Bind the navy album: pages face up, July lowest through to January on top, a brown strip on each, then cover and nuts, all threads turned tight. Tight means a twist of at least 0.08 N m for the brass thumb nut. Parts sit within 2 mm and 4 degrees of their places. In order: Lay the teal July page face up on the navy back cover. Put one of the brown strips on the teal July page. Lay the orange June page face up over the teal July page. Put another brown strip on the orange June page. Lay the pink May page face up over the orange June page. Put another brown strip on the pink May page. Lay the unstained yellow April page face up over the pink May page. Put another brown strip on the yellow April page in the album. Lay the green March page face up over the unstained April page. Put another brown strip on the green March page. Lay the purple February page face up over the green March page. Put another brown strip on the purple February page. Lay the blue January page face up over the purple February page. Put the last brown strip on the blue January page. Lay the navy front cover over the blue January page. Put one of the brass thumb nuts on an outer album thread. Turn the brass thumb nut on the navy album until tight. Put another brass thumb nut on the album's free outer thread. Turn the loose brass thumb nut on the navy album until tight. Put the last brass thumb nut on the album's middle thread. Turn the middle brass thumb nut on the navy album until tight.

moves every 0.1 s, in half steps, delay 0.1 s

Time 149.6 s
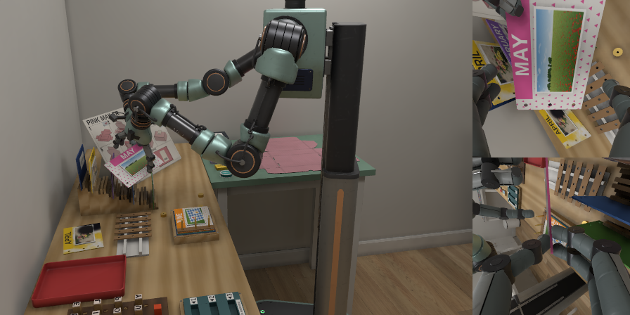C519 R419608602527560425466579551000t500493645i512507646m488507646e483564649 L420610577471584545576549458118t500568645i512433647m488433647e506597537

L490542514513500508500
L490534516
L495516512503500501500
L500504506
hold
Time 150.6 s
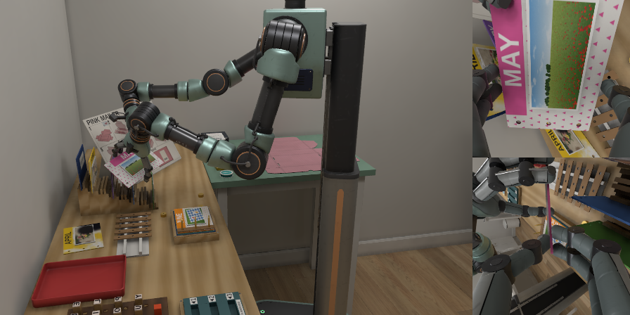C519 R419608602527560425466579551000t500493645i512507646m488507646e483564649 L417618580467579552574556462110t500564645i512437647m488437647e510598537

Lt500500501i500501500m500501500
Lt500496502i500504501m500504501
Lt500492502i500506501m500506501
Lt500491502
Lt500490501i500508501m500508501
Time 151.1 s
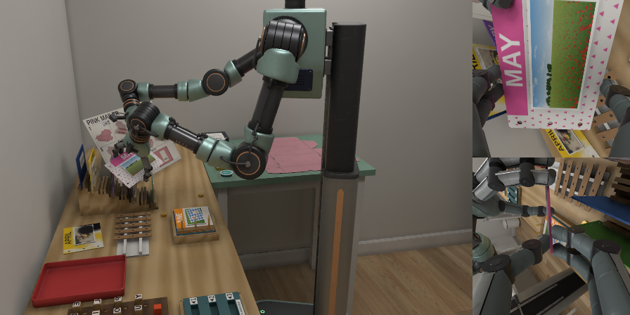C519 R419608602527560425466579551000t500493645i512507646m488507646e483564649 L417618580467579552574556462106t500563646i512439647m488440647e510598537

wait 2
Li500508501m500508501
hold
Rt500511495i500492497m500492497
Rt500504498i500497499m500497499
Rt500499500i500501500m500501500
Rt500498500i500502500m500502500
Rt500497500i500503500m500503500
Rt500497500i500504500m500504500
Ri500503500
Rt500498500i500501500m500502500
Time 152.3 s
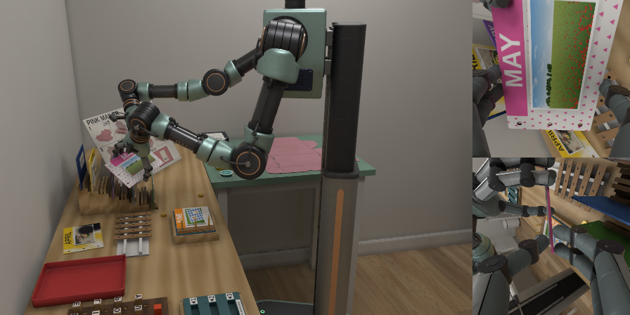C519 R419608602527560425466579551005t500488646i512511646m488511646e483564649 L417618580467579552574556462105t500563646i512440647m488440647e510598537

Rt500498500i500501500m500501500
Ri500501500m500501500
L504500499
R502492508i500501501 L517510486497494497500
R498486515 L535520472493488492500
R496480522 L566528463488476483500
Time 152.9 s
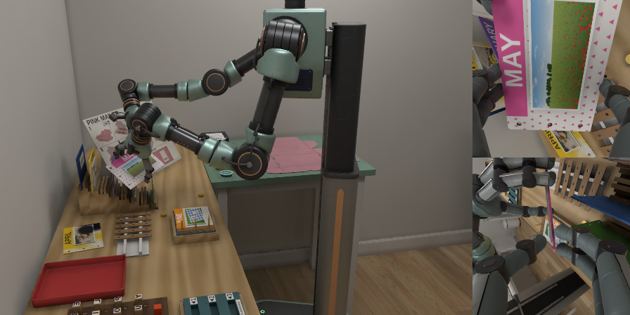C519 R419607603527560425466579551010t500486646i512513646m488513646e483564650 L418620578467580550576554464105t500563646i512440647m488440647e511598536

R496478522 L592532459483464472500
R498480520 L606534459479456465500
R498486515 L614536454475452462500
R501492510 L614538454475452462500
L613540452475452462500
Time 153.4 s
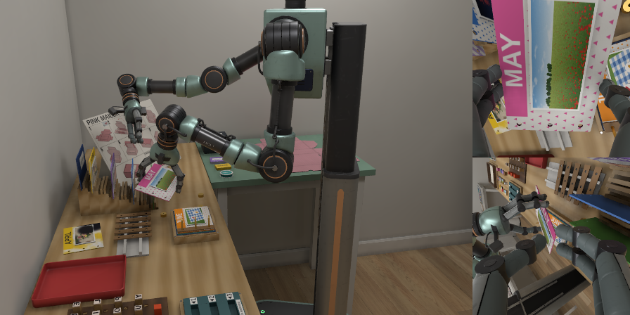C519 R417603608527560425466579551010t500486646i512513647m488513646e481562652 L443629567478594526596526487105t500563646i512440647m488440647e528601538

L605540455476454463500
L596538458479460467500
L567538473487472477500
L533536486493486490500
L511524496
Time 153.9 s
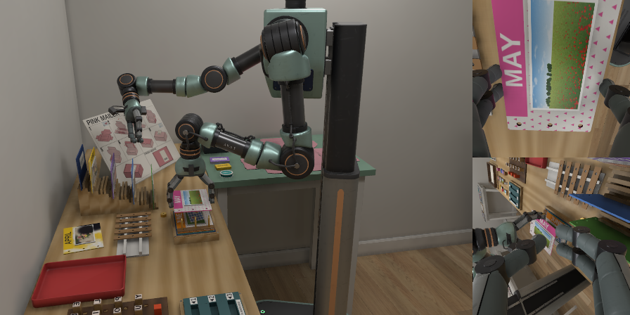C519 R417603608527560425466579551010t500486646i512513647m488513646e481561653 L465639557497600506599502517105t500563646i512440647m488440647e543600543

L504508499
hold
hold
L503498501502500499500
L502500499504500499500
L502502499506500500500
